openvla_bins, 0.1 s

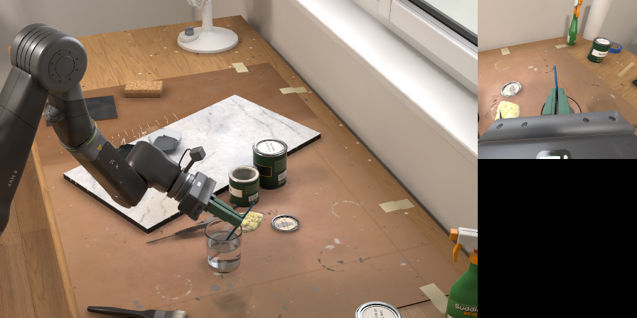R -5 127 1666, 84 53 9, -15 40 -90, 4. Camera 1098, -1 -85 -53

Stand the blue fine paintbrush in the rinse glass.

128 128 128 128 129 129 92
